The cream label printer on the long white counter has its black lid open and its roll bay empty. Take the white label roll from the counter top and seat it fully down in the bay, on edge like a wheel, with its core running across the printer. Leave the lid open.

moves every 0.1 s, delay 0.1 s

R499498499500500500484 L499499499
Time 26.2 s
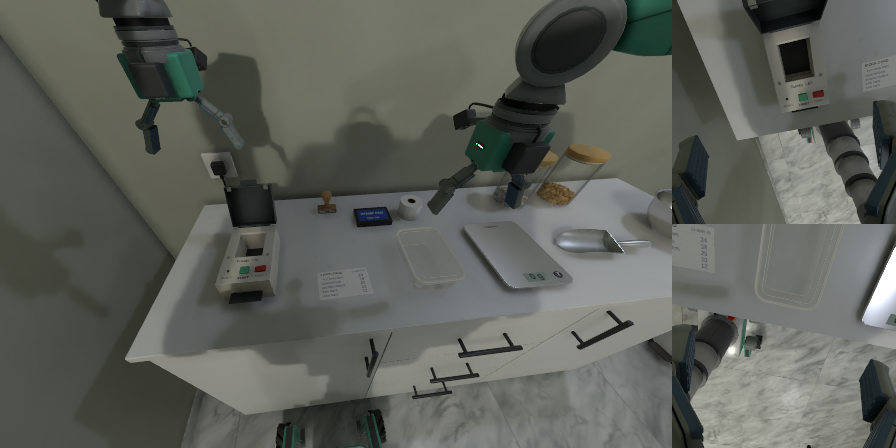C542 R556562323500600500599500511116e622482276 L441545341500600500599500511116e428464261

R501504509500498500500
R505513524501495500500
R508519535501491500500 L499499499
R509522540502486501500e498521525
R509522542502482501500e499524526
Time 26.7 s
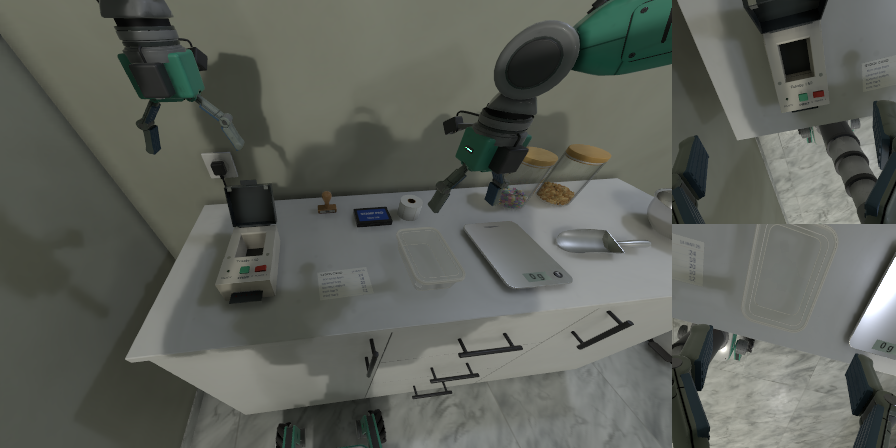C542 R559570337499600501597501524100e621488284 L441545341500600500599500511116e429464261

R510522542502482501500e496524525
R509522542503482501500e494524524
R508523542503481501500e493525524
R508523541503481501500e491525524
R507524541503482501500e490527524
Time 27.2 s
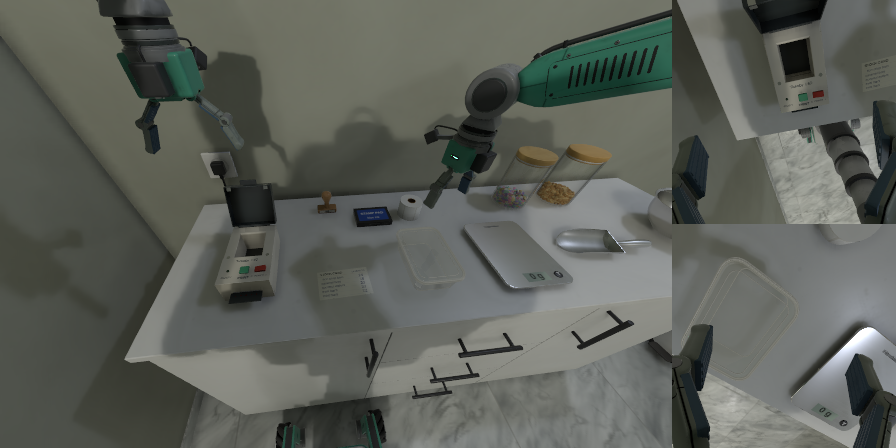C542 R565583361497600502583502556100e618501297 L441545341500600500599500511116e428464261

R506524541503482501500e487529525
R504525541503482501500e484530525
R501526537503485501500e482530523
R497525530502490500500e480528521
R495517519502495500500
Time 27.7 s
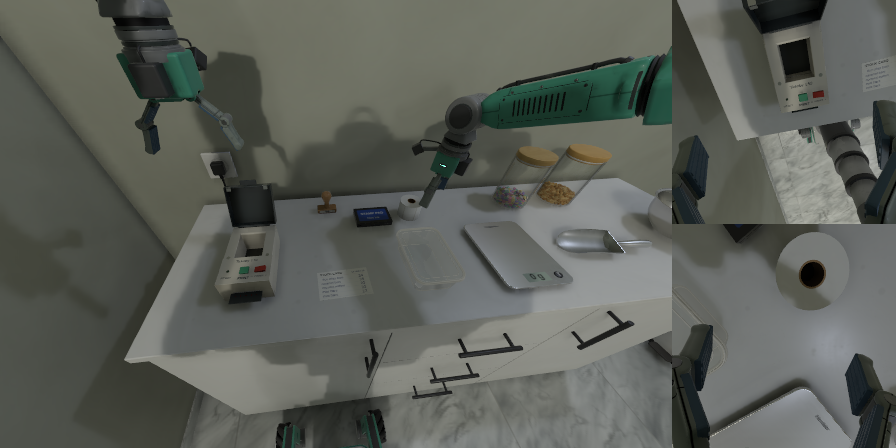C542 R567598381494600503564501577100e610516309 L441545341500600500599500511116e428464260

R496506507
hold
hold
hold
hold
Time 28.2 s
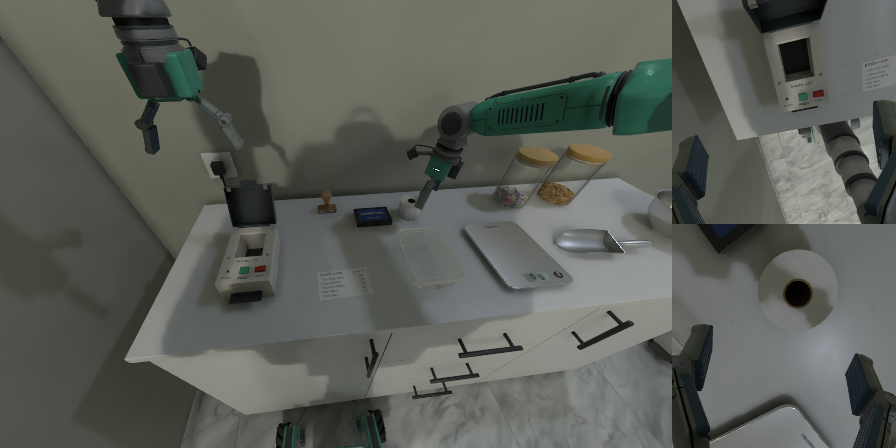C542 R566601383494600505562500578100e609518310 L441545341500600500599500511116e428463260

hold
R499496498
hold
hold
hold
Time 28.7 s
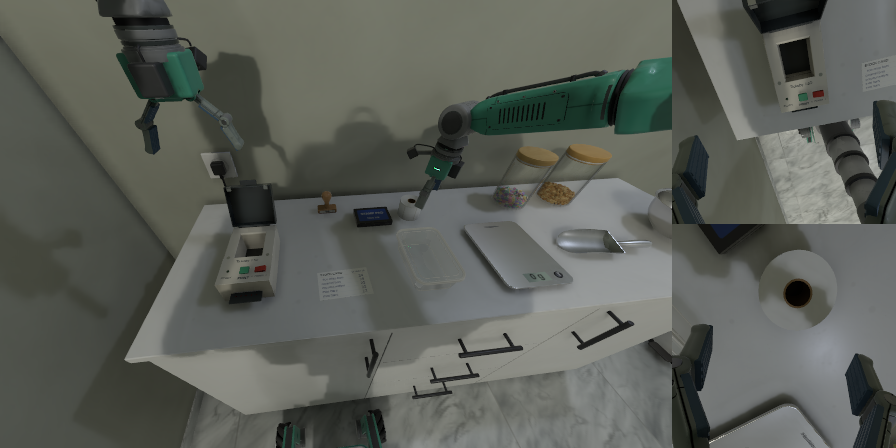C542 R566600383494600505563500578100e609517310 L441545341500600500599500511116e428464261

R493508504
R487518509
R484524511
R485524511
R488519508
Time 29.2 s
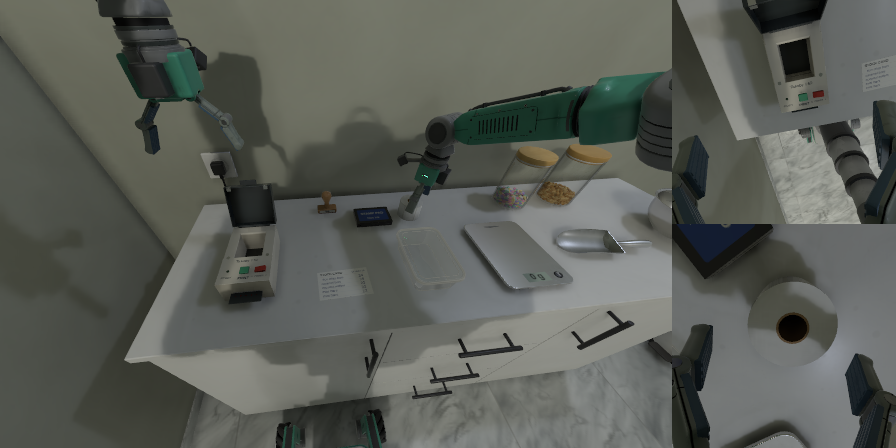C542 R560610388494600504563500578100e601524315 L441545341500600500599500511116e429464260

R491512506500500500460
R495506503500500500460
R497503501501500500460
hold
hold
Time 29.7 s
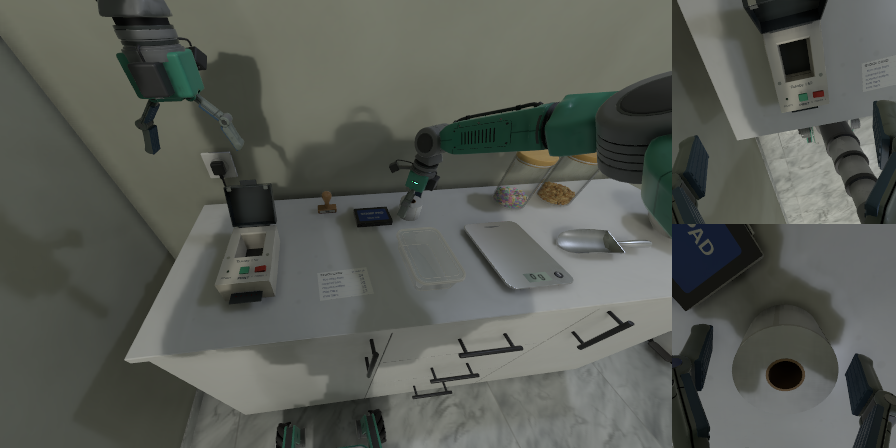C542 R558615391494600505563500578085e597528317 L441545341500600500599500511116e429463260

R499498498500500499460
R499498498500500499460
R499498498500500500490
R499498498500500500490
R499498498500500500490
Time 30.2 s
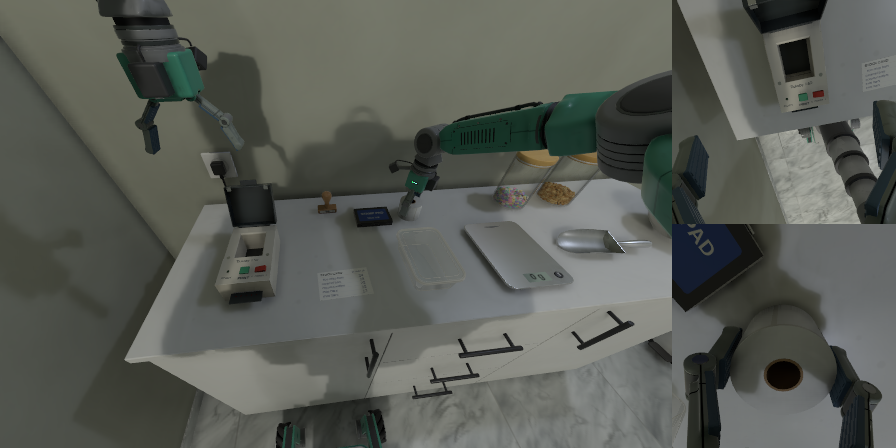C542 R558615390494600505563500578066e597528317 L441545341500600500599500511116e429463260

hold
R500498499
hold
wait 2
R498482495 L510504502500501497466
R496466491501499502500e509485495 L522510506499503493500
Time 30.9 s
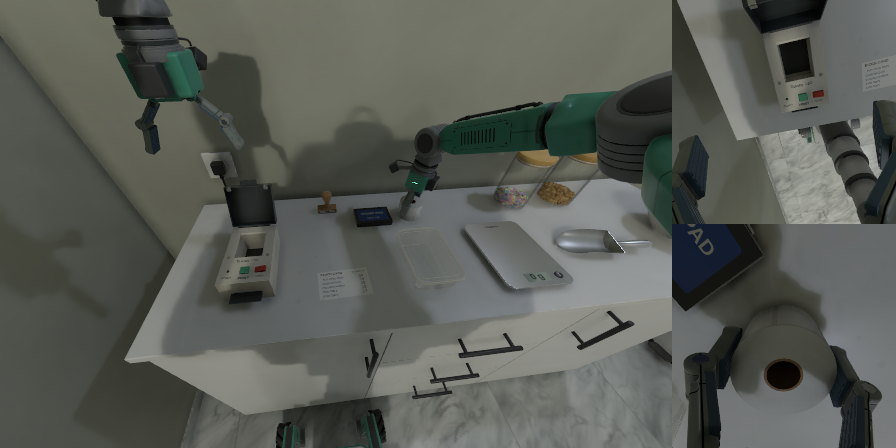C542 R558614390494600504563500578066e597526317 L442545341500600500599500511116e429464261

R489457486503497507500e520480489 L527512507498505489500
R481458479504496511500e525481486 L526511507497507487500
R471465474505495514500 L525510507497507485500
R463475471506494515500 L524510507497507485500
R458482470506493516500 L524510507497507485500
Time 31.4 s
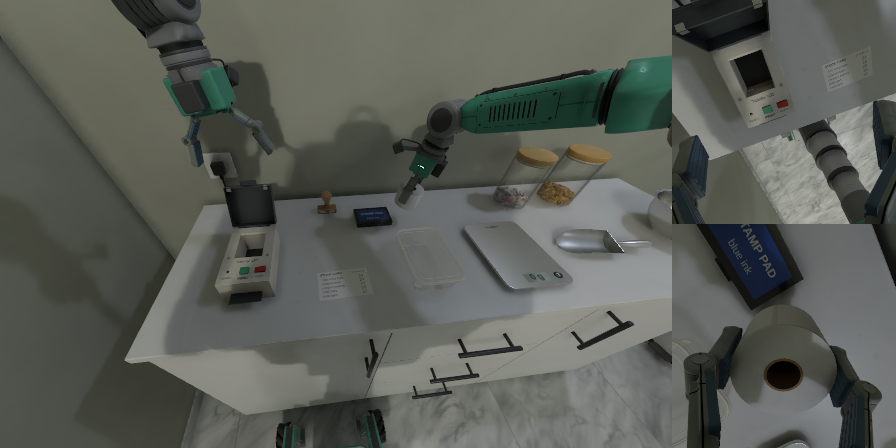C542 R548595381477597511557504582066e610516309 L456552346522597493598478500116e422472273

R457485469506493517500 L524511506497507485500
R457486468506493517500e515507494 L525511506497506485500
R457486468506493516500e512509496 L525511506497506485500
R458487468506494516500 L525511505497507485500
R457487468506494517500 L525511505497507484500
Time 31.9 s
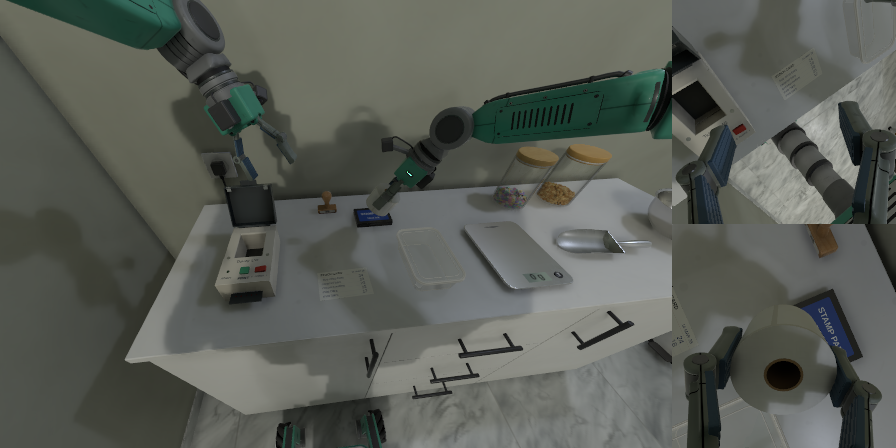C542 R525588364448583517544509589066e618516305 L471559350546587483587452490082e416485285

R457486468506493517500 L524512504497506485500
R458487469506494515500 L524513503497506486500
R462488472504496510500e489499506 L525514501498505488500
R468490476502497506500e485493506 L523515499499504491500
R481493484e488495505 L514509498500502495500
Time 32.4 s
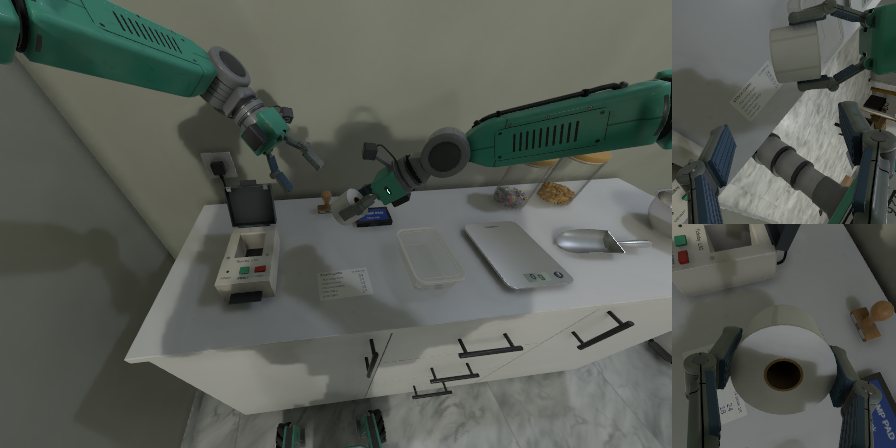C542 R504582349428566518533510594066e614513306 L485567353563572472571432484082e417500295

hold
L500498498
hold
hold
hold
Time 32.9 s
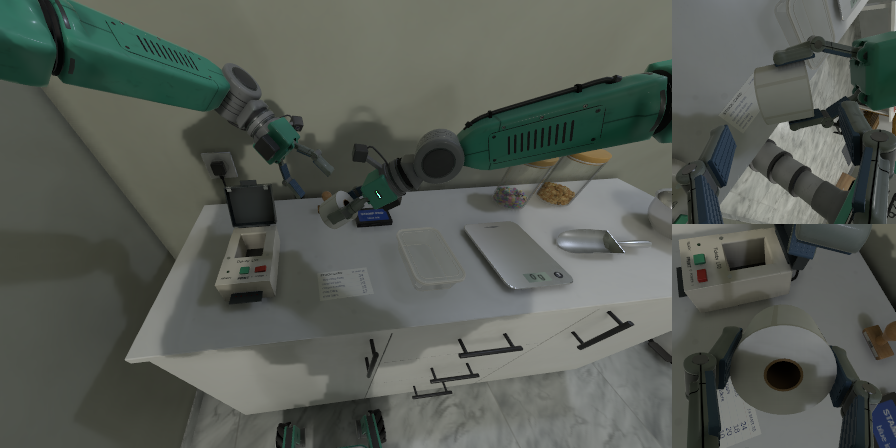C542 R501581346426565518532510594066e613513306 L487569352565571471569430484082e417501295

R498499498 L498498498
L497497497
hold
hold
hold
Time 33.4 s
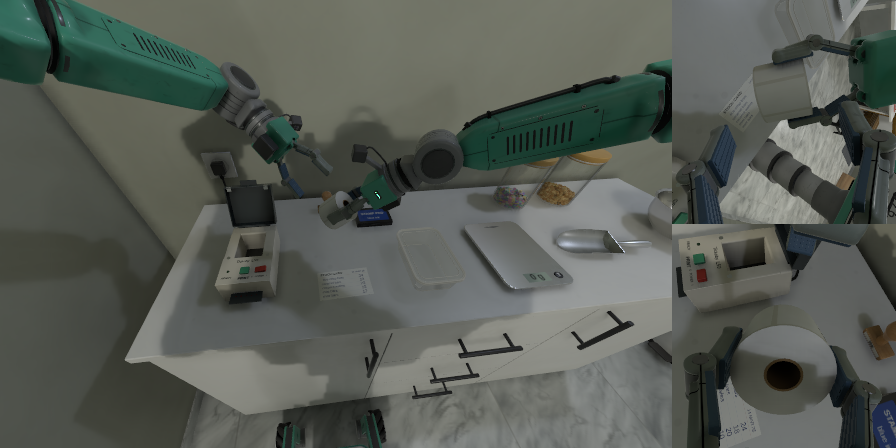C542 R501581346426565518532510594066e613513306 L487568352565571471569430484082e416500295

L508508495
L516517492499500500500
L517518492
L512513494500500499460
L506507495500500499460
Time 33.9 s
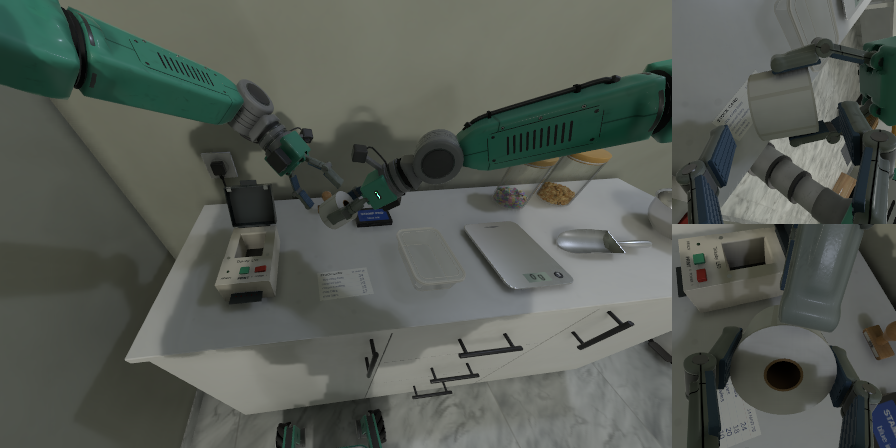C542 R501581346426565518532510594066e613513306 L494576350565570470569429484082e419503297

L502502496500500500460
hold
L500499498500500500460
L499499499500500500460
L499499499500500500490
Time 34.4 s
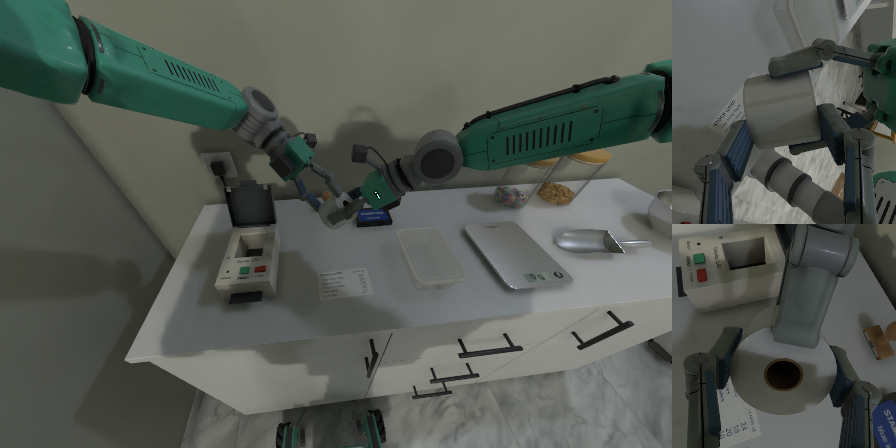C542 R501582347426565518532510594066e613513306 L495577349565570470569429484053e420504297

L499499498501500500490
L499499498501500500490
hold
L499499499500500500500
hold
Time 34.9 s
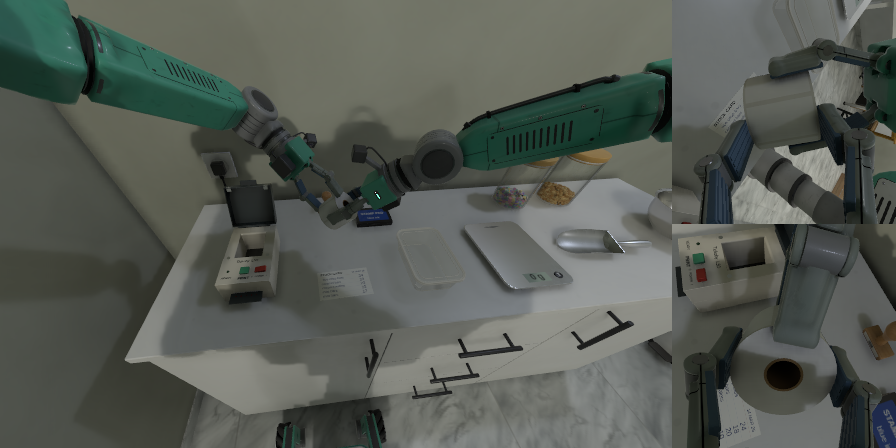C542 R501582347427565518532510594066e613512306 L495577349565570470569429484053e420503297

hold
hold
R498498497500500501529
hold
R499498498
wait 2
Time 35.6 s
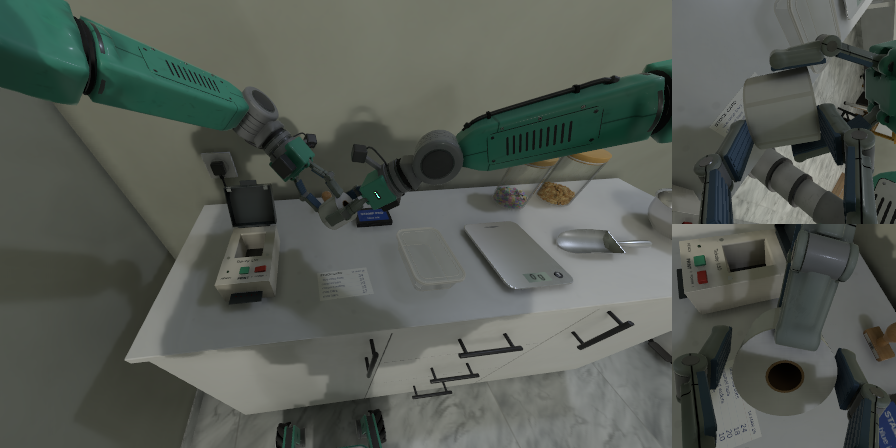C542 R501581346426565518532510594095e613513306 L495577349565570470569430484053e420504297

hold
R502496498 L491495500500499501500
R507491496 L476490503501498504500
R511487494 L467488503502496508500
R514485494501500499500 L467491499503494513500
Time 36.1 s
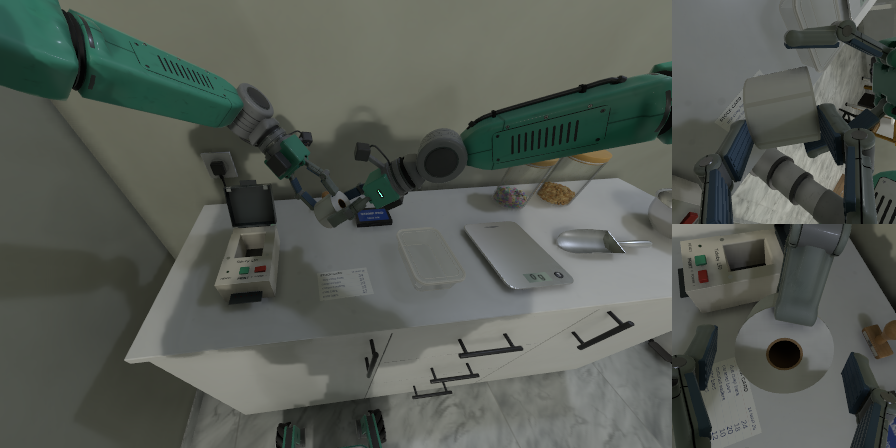C542 R503579346426565518532510594095e617513304 L488575350562573473573433485053e417499294

R515485494 L469496494504493516500
R514486495 L471499491505492517500
R511488496 L472500489504492517500
R508490496 L471501489504492517500
R505493497 L470502490504492517500
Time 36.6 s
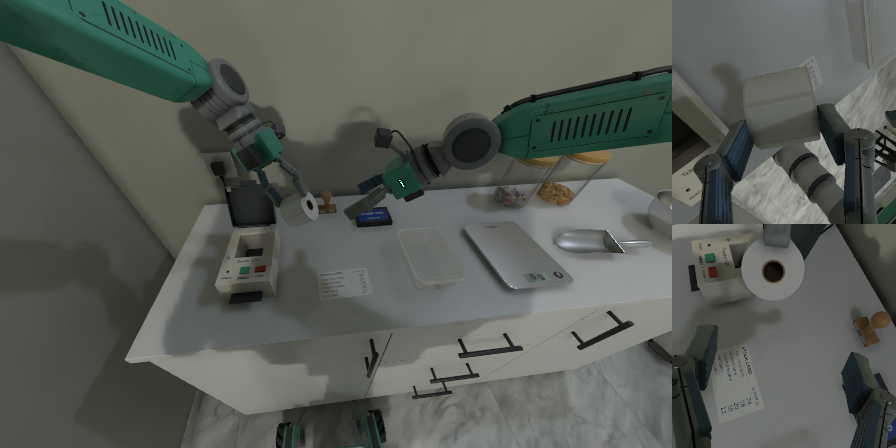C542 R511573344426565519532509594095e625512298 L472574347541590486591458493053e421483284

R501496498 L471503489504493517500
L471503489504493518500
L471503490504492518500
L470504490503492516500
L469506491503494513500
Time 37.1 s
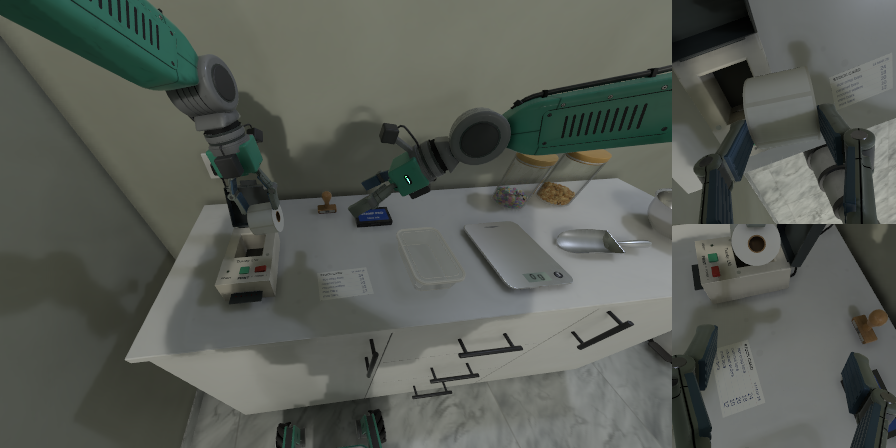C542 R512572344426565518532509594095e625513298 L456577342511599498599489505053e434474275

L474505493502496509500
L487501496
hold
hold
hold
